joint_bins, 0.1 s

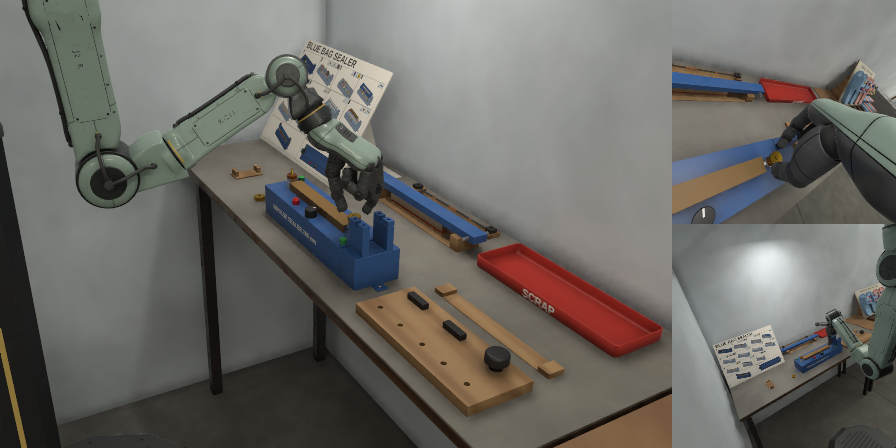R joints 16 -2 123 -21 -90 31, 495 -177 127, 0 0 -100, 61 -79 0, 13, tips 18 33 148, 26 78 150, 8 54 76, -13 52 68. Torso joints 686. Base. Camera -225 -1154 671, 51 74 -43, 83 -56 2

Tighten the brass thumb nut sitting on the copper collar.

123 128 133 129 123 125 39 129 125 128 127 130 128 128 127 130 128 128 129 128 128 128 128
